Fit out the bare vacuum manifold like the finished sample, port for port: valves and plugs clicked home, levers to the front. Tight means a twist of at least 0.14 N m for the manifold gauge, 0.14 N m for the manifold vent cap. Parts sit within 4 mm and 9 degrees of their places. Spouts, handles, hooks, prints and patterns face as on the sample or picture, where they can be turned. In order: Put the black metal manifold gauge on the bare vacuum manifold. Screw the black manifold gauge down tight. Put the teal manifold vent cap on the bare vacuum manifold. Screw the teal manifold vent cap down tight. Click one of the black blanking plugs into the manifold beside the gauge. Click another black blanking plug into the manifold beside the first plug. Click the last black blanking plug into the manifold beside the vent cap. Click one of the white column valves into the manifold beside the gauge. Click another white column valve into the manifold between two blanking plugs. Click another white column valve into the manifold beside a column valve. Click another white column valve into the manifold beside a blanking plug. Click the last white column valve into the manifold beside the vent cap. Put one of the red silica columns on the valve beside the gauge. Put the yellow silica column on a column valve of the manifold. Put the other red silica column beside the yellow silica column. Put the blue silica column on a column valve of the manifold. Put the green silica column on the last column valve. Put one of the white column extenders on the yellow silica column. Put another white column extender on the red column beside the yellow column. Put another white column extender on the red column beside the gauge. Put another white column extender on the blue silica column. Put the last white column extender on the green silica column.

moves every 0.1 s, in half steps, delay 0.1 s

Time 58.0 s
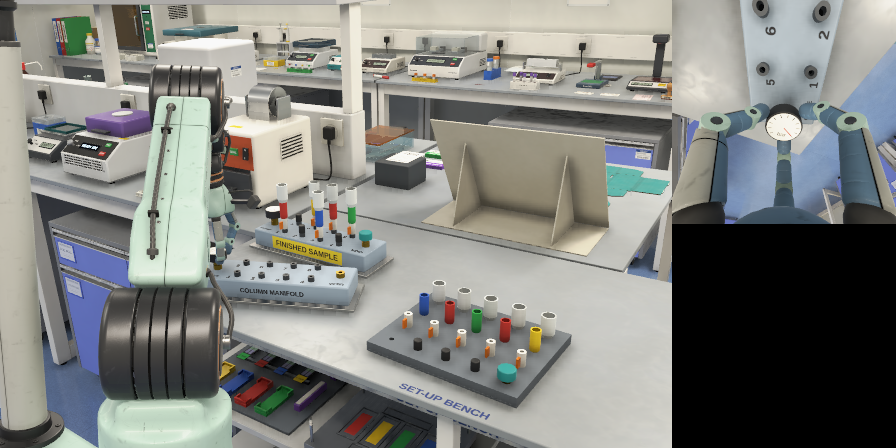C521 R434638562500600500437500423038t500473646i523513646m476514646e447544482

Ri497498501m499500500
Rt500506498i496498498m505497498
Rt500515495i485492493m516491493
Rt500517493i481490490m520489490
Ri482490491
R500500500500508500500t500515494m519489491
R500502500500524500500
R500502500500546500500
R500502500500570500500
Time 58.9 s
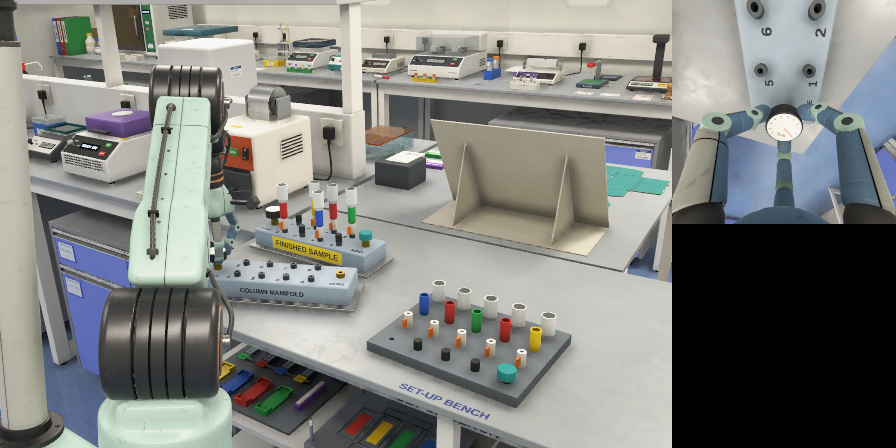C521 R434638562500600500427500431035t500475646i522513646m477514646e447544482

R500502500500588500500
R500502500500598500500t500516493i480489489m521487489
R500502500500606500500t500519492i477487487m523486487
R500502500499610501500t500521491i475486486m526485486
R500502500499608501500
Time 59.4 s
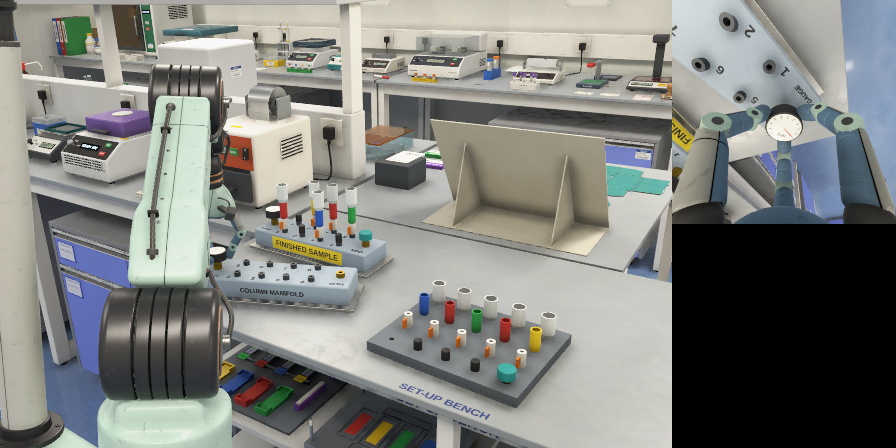C521 R434638562500600500401500511035t500475646i522513646m477513646e447544482

R500502500500610500500
R500500500500606500500t500520491
R500500500499608501500
R500502500499608501500
R500500500500606500500
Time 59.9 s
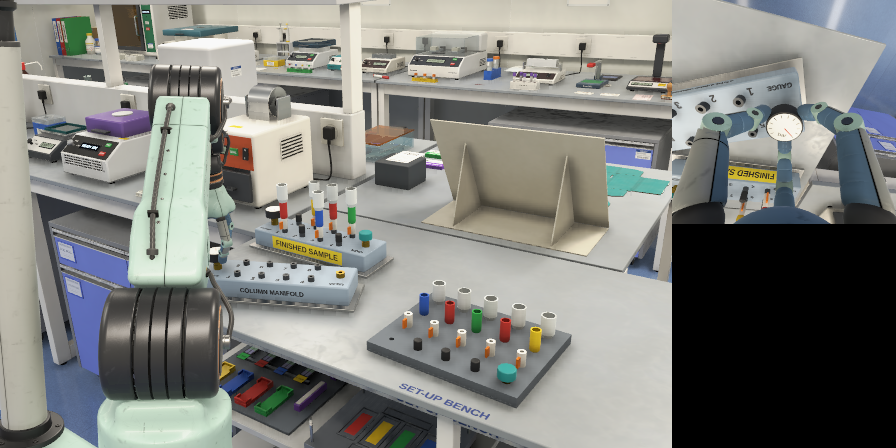C521 R434638562500600500458500591035t500475646i522512646m478514646e447544482

R500500500500608500500
R500500500500608500500
R501500501500606500500
R501500501501606501500
R501500499501608501500
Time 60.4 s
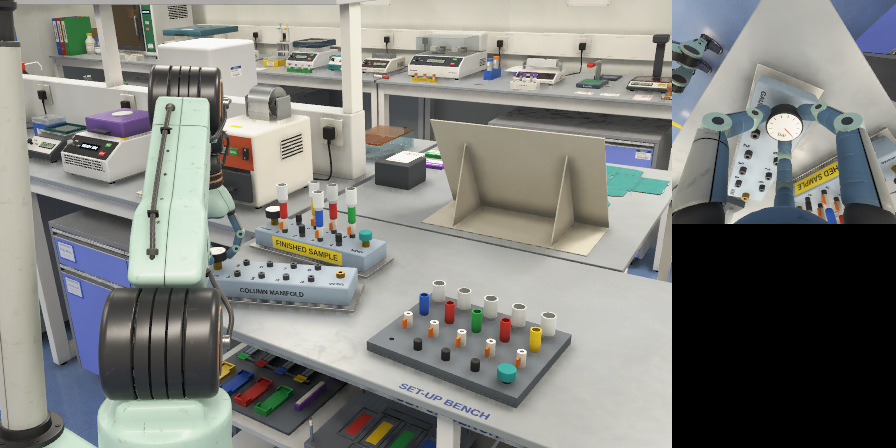C521 R434638562501600500554500584035t500475646i522512646m478514646e447544482

R501500499499610501500
R501500501499606501500
R501500501500608500500i473488486m524484486
R501500499500602500500
R501500499500596500500
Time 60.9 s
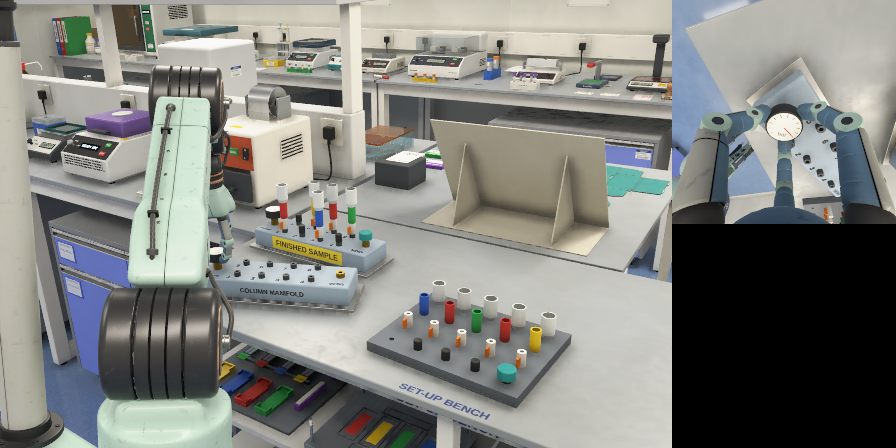C521 R434638562500600500600500498035t500475646i523512646m478513646e447544482

R501500499500584500500
R501500499500570500500
R501500499500556500500
R503500500500542500500i472492486m522482486
R503500500500528500500
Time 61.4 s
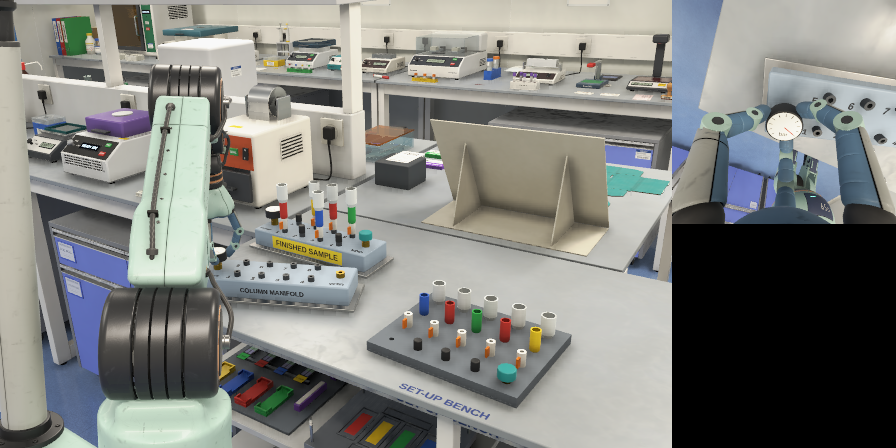C521 R434638562500600500578500437035t500475646i524509646m481516646e447544482

Ri470494485m520480486
Ri469495485m519478486
Rt501521490i469496485m519477486
hold
Rt500511496i485496495m511490495
Rt500500501i500499500m501500500
Rt500498500i502501500m498501500
Rt500496500i503503500m496502500
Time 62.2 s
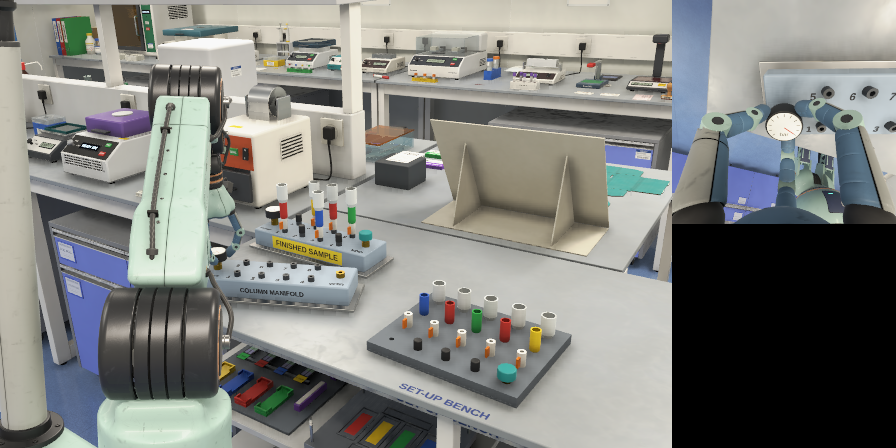C521 R434638562500600500572500431037t500473647i526508646m480518646e447544482

Rt500495499i504506500m494502500
Rt500495499i503506500m493500500
Rt500496500i501505501m494499501
Rt500498500i500504500m496498500
R499496501
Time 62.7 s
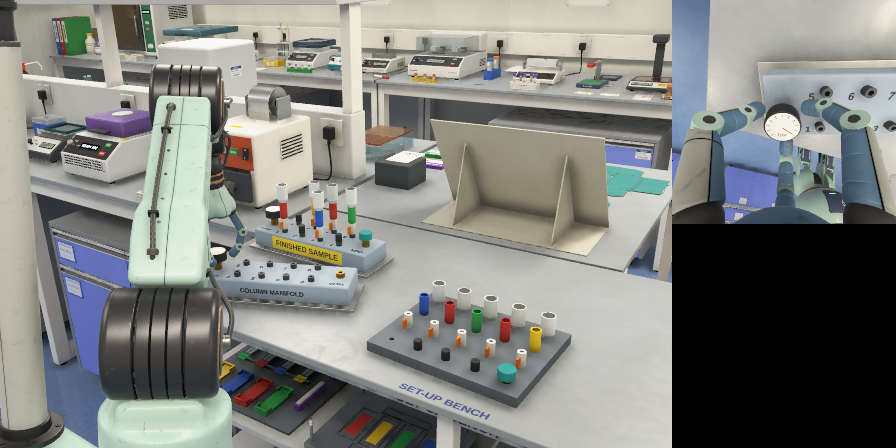C521 R435638562500600500572500431050t500466646i529515646m472518646e447544482

R499488501i500501500m499499500
R500478500
R500472497
R499472499
R500478500
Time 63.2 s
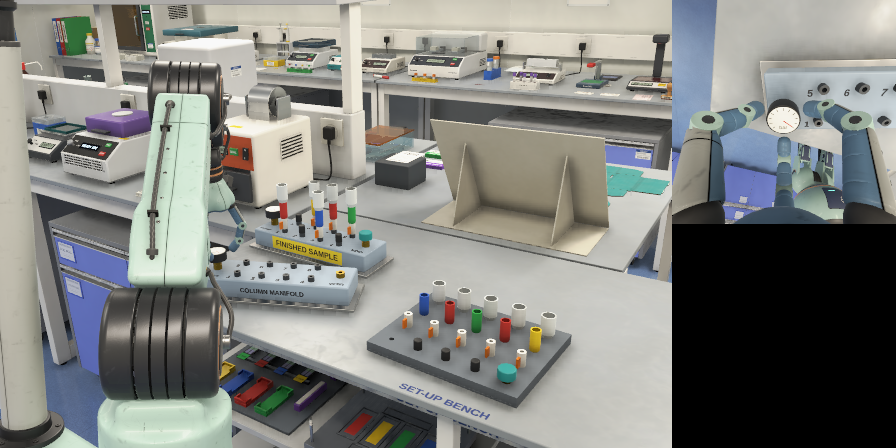C521 R434633562500600500572500431051t500466646i529516646m471517646e447541481

R501486501
hold
hold
R500500500
hold
R501494499t500504500i496498500m504498500
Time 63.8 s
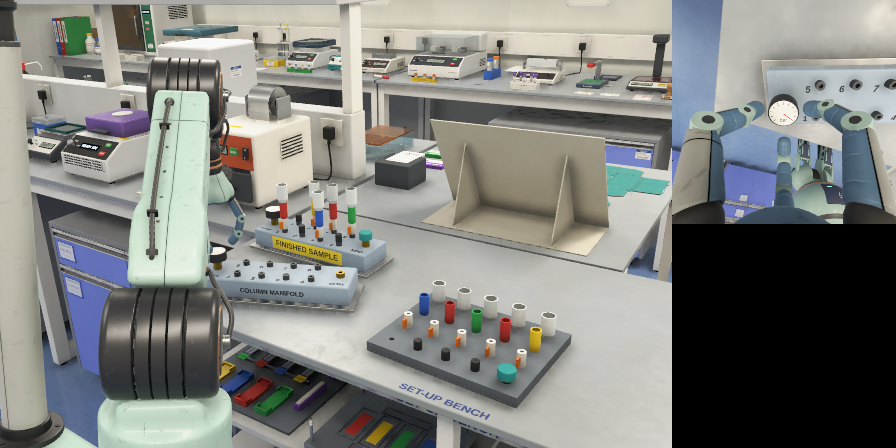C521 R434631562500600500572500431051t500466646i529516646m471517646e447541480

R504484496
R521474484500496500500t500504500i496498500m504498500
R542472469500486500500t500500501i499500500m501499500
R562476453500474500500t500506499i492496498m507495498
R577486442500466500500t500502500i498499500m501499500
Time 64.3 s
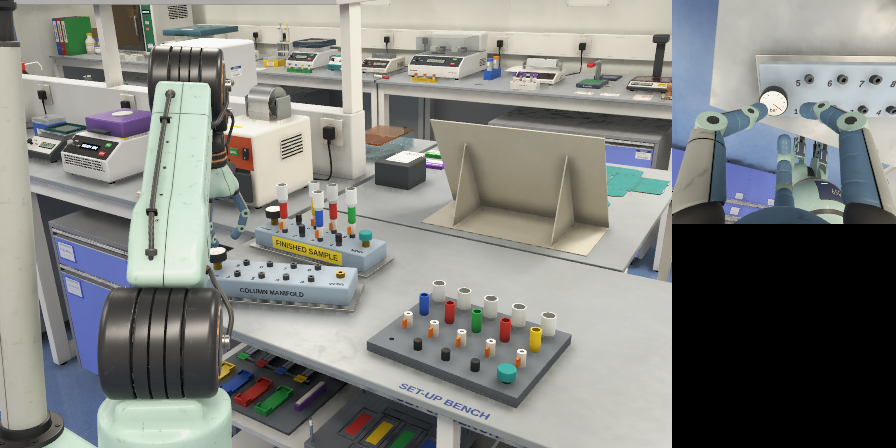C521 R441626557500600501577500436043t500470647i525514646m475515646e452532474

R583496440500464500500t500508498i490494497m509495497
R586502437499464499500t500499501i502501501m498501501
R587506436499462499500
R586508437499462499500t500497501
R587508436499462499500
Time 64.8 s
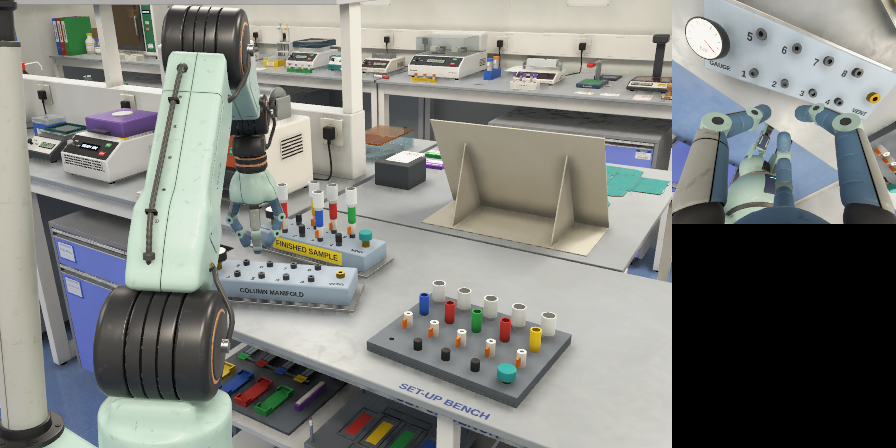C521 R464626540500600501594500466036t500473647i522513646m477513646e462521462

R586508437499464499500
R587510436499464499500
R586510434500462500500
R586508437500462500500
R587510436499462499500
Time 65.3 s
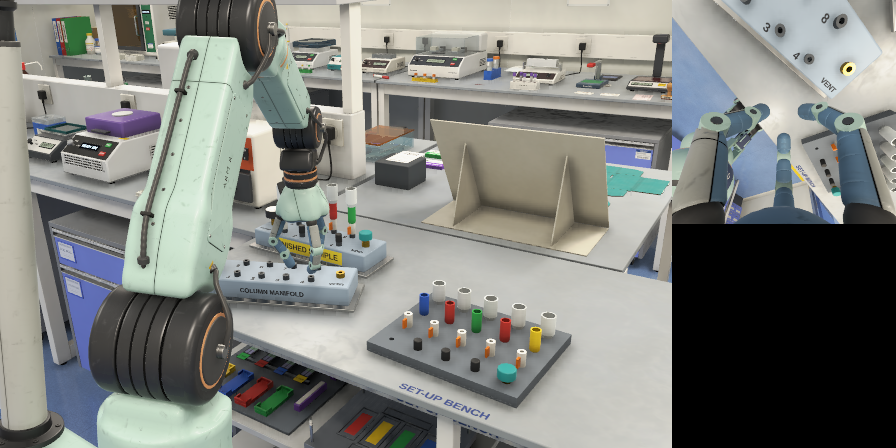C521 R487628522499600501600501501038t500473647i523513646m476513646e471515452

R583510437499464499500
R584508439499464499500
R587510436499462499500
R589510435499462499500
R586508437500462497500
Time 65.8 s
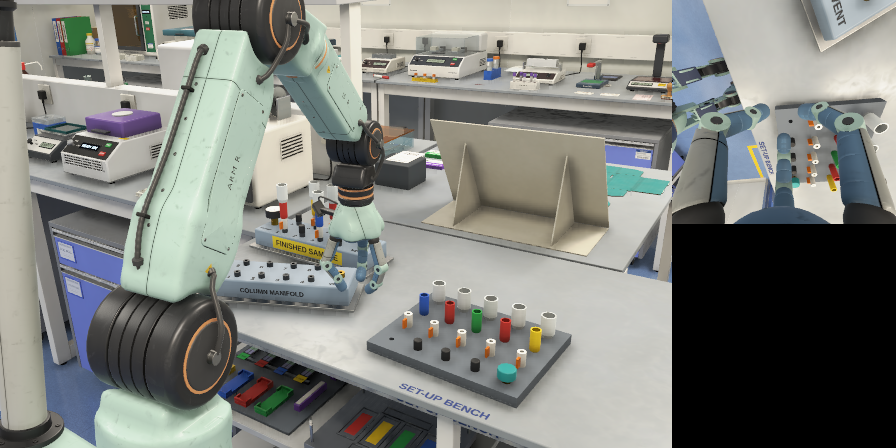C521 R511631505499600500594501535038t500473647i523513646m476513646e479514445

R586510437499462499500
R587510436499462499500
R587510436499462499500
R587510436499462499500
R586510437500462497500
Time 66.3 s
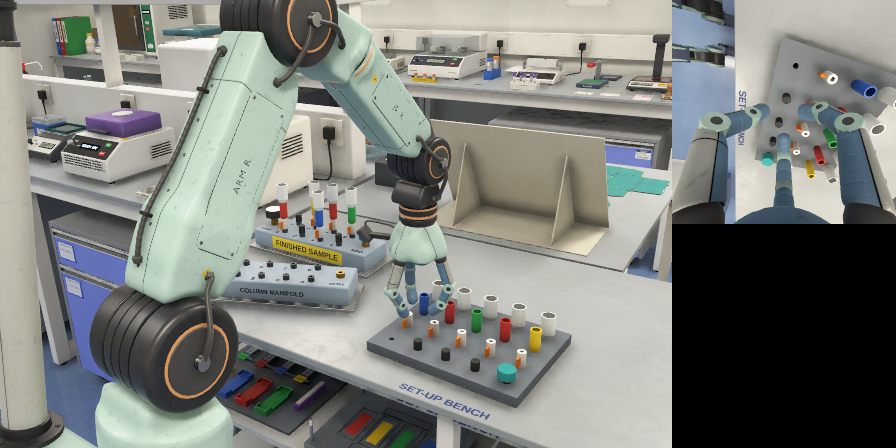C521 R534633487499600500576500566038t500473647i523513646m476513646e488515440

R586512434500462497500
R585516436499462499500
R581520441499464499500
R567522452499472499500
R549522465499480499500
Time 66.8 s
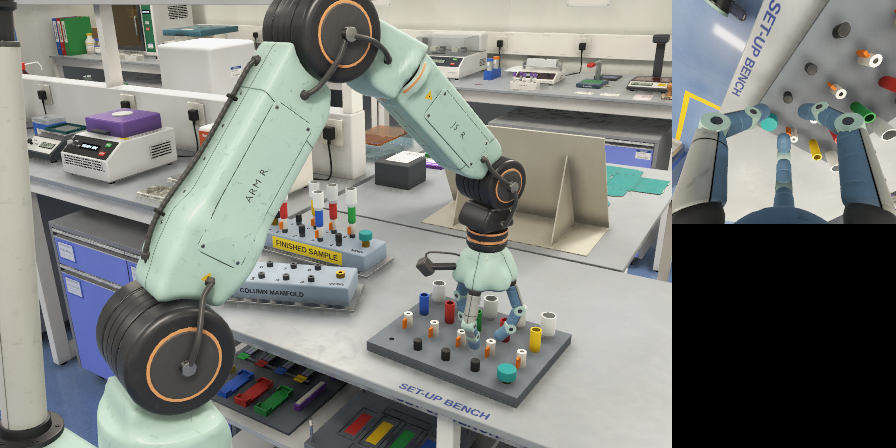C521 R557637470500600500549500587038t500473647i523513646m476513646e500520437

R528520480
R513516491
R503508497
hold
hold
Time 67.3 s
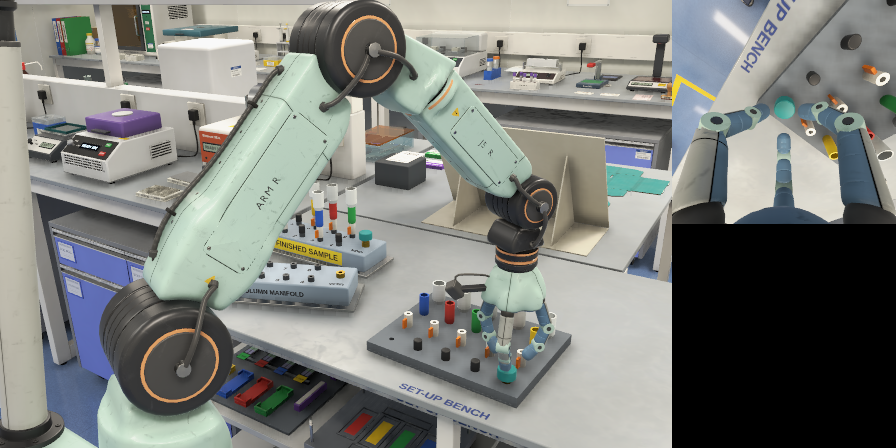C521 R562641466500600500543500590038t500473647i523513646m476513646e503522437

R500502500
hold
hold
hold
R499510501
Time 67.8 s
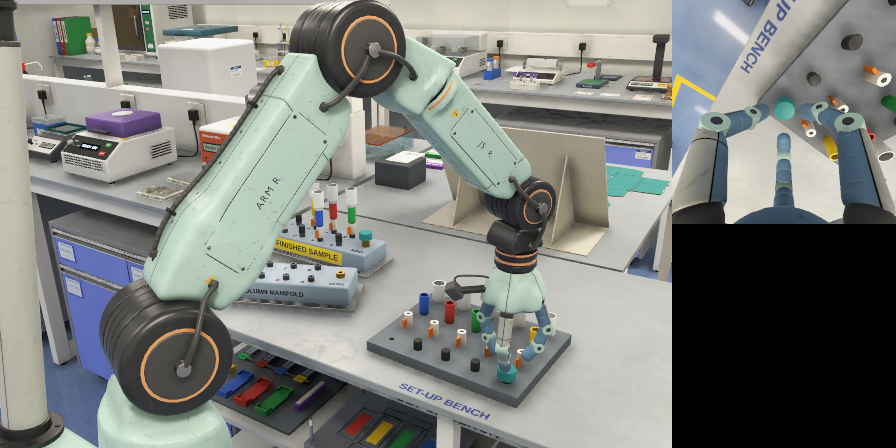C521 R562642466500600500544500590038t500473647i523513646m476513646e503522437

R496522501
R497530500
R500528500
R500524500
R500516500
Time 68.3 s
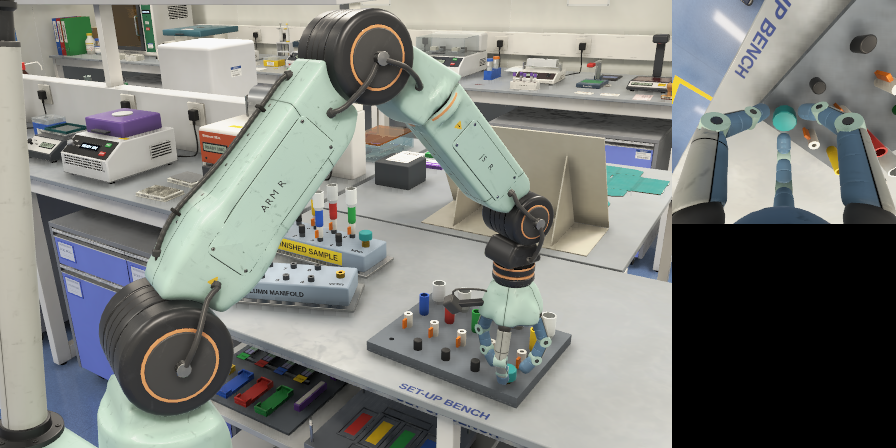C521 R562648466500600500544500590038t500473647i523513646m476513646e506525438

R500508500
R500502500
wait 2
Rt500505500i496498500m504498500
hold
Rt500505500i496498500m504498500
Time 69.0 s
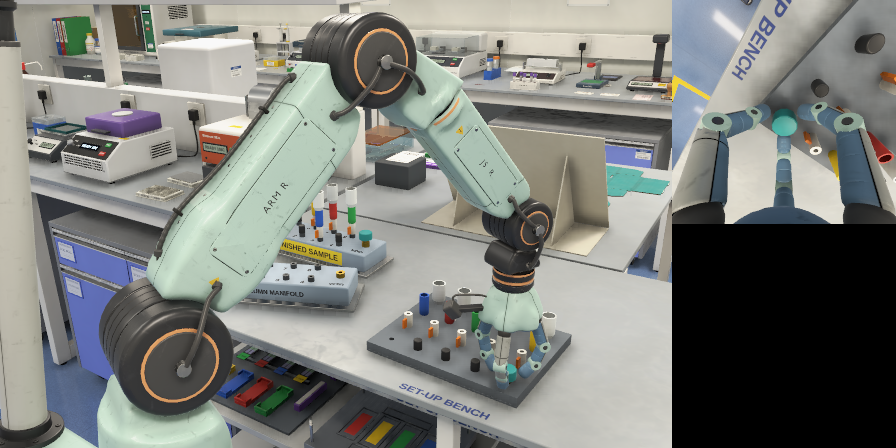C521 R562649466500600500544500590032t500476647i521512647m479512646e506526439

Rt500505500i496498500m504498500
Rt500505500i496498500m504498500
Rt500503500i498499500m504498500
Rt500507496i491494495m509494495
Rt500515492i481488489m519489489
Rt500521488i473484482m526485482
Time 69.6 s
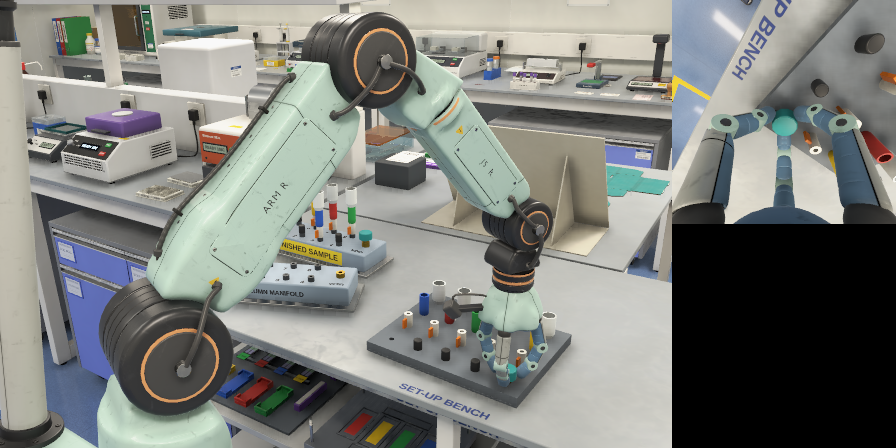C521 R562649466500600500544500590024t500481646i518510646m482510646e506526439

Ri474486484m525486484
R500494500t500520490
R500484500
R495472507t500519490i475486484
R488462516500498500500
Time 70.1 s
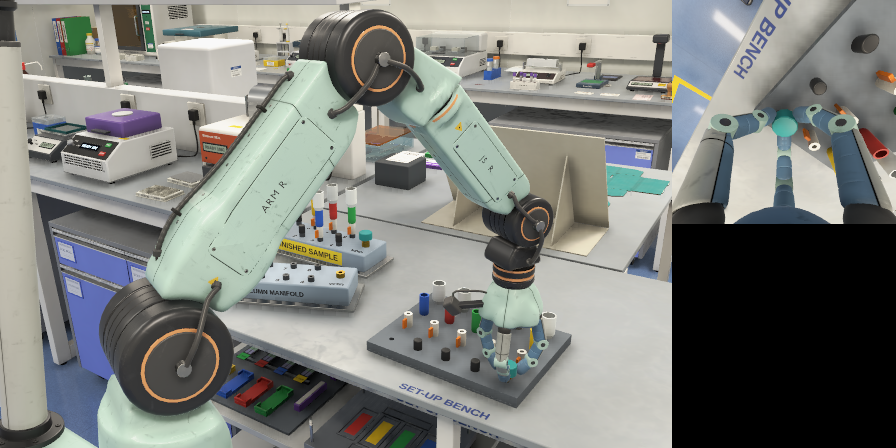C521 R562646466500600500544500590023t500482646i517510646m483510646e505524438

R472456535500494500500
R454458557500490500500
R443468572500488500500
R439478578501488501500
R437482583501488501500
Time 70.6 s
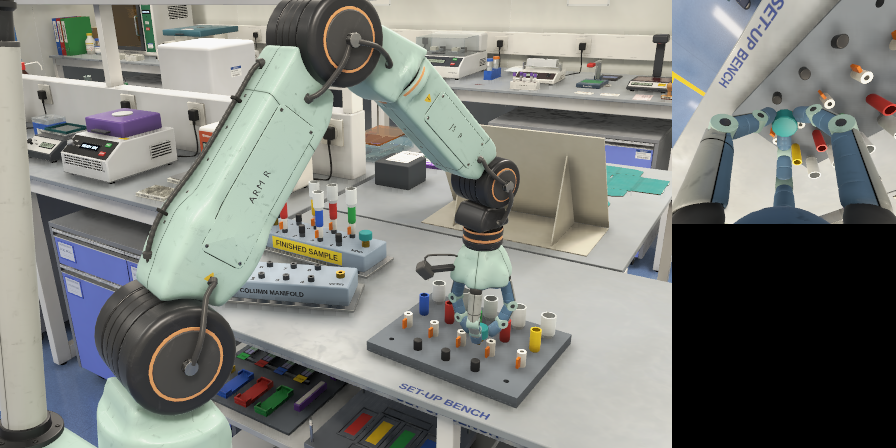C521 R549637482500600500536500593023t500482646i517510646m483510646e495519441

R436486581500486500500
R434490582500486500500
R434490582501486501500
R436492581501486501500
R437490583501488501500
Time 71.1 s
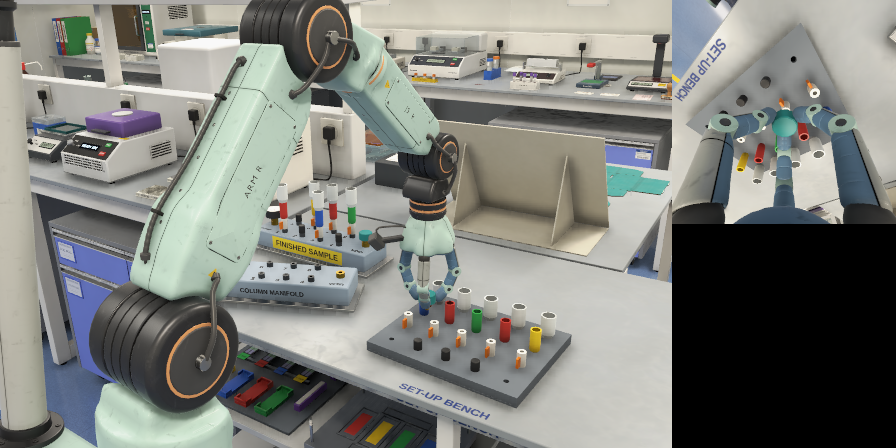C521 R532633505501600500523500597023t500482646i517510646m483510646e488520449

R437490580501488501500
R434490582501486501500
R434492582500486500500
R435492584500486500500
R436494581501486501500
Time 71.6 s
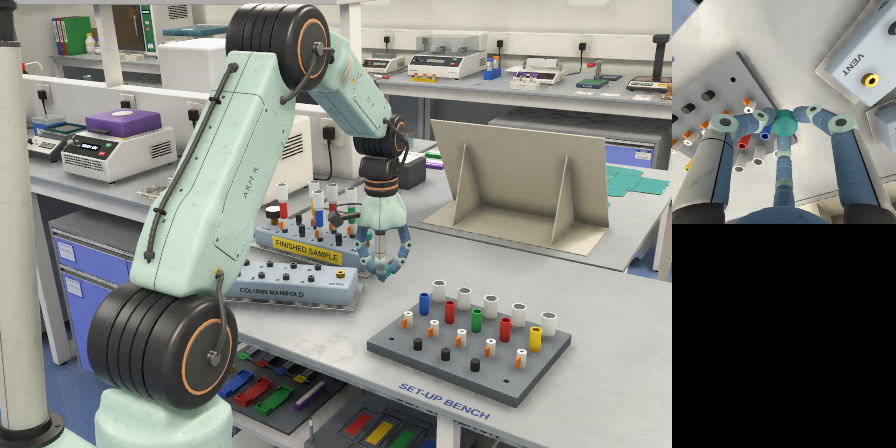C521 R515631527501600499511501599023t500482646i517510646m483510646e482525460

R434496582501486501500
R440502574501488501500
R449508564501490501500
R463512549500492500500
R480514529
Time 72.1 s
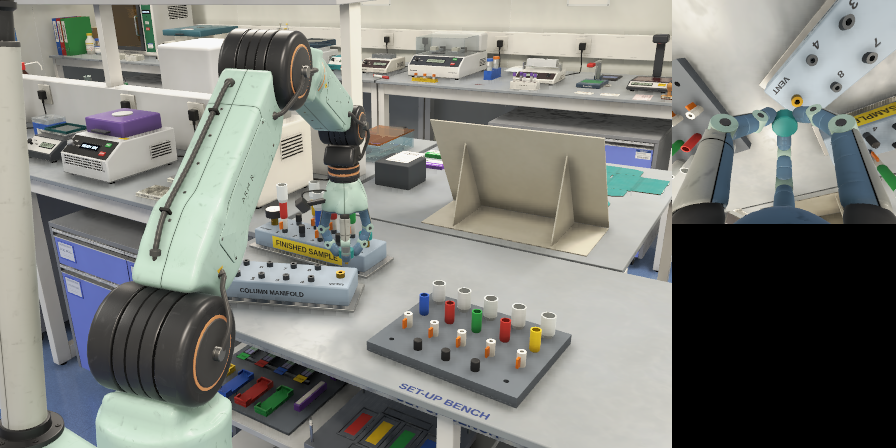C521 R500632546500600499500501600023t500482646i517510646m483510646e477533471

R492512512
R498506504503500500500
R500502500
hold
R500502500
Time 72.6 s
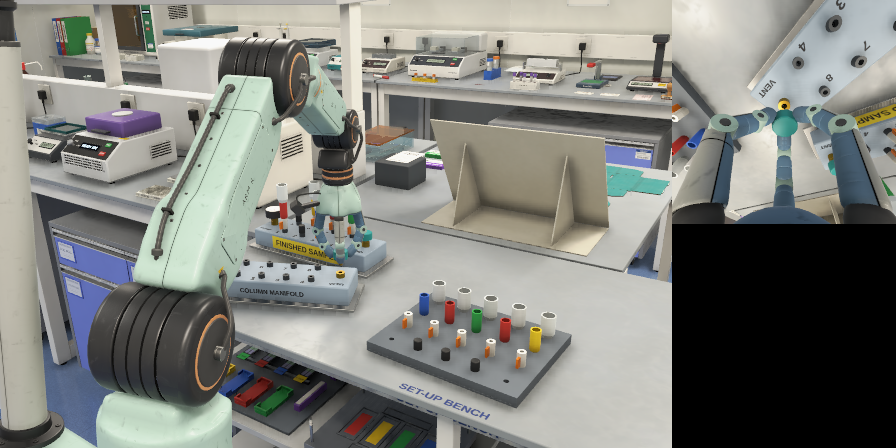C521 R499634547500600500500500600023t500482646i517510646m483510646e476534472

hold
R500500500i474487483m524485484
hold
hold
hold
